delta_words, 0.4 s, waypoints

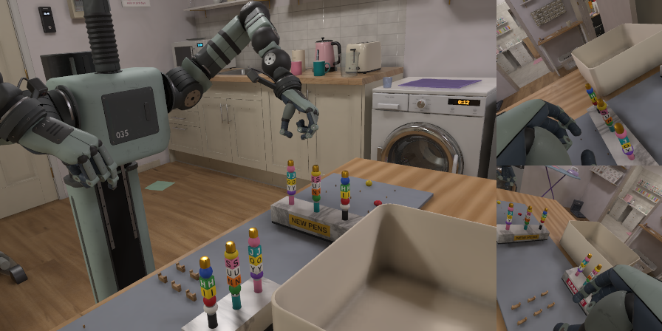R -238 188 530, 11 94 33, 95 0 -31, 19, tips 13 18 105, 13 61 105, 5 37 62, -8 34 55. L 88 226 817, -25 92 -31, -79 0 62, 12, tips 14 -22 90, 14 -57 92, 5 -37 62, -9 -34 55. Base. Camera 410, -3 32 95, 100 8 0

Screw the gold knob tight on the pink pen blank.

R right 2 away 2 tipaway 0 close 1t500500500i500500500m500500500r500500500 L right 34 up 30 away 102 tipaway 2 cw 25 tipright 2 open 1t500500501i500500500m500500500r500500500 B500500500
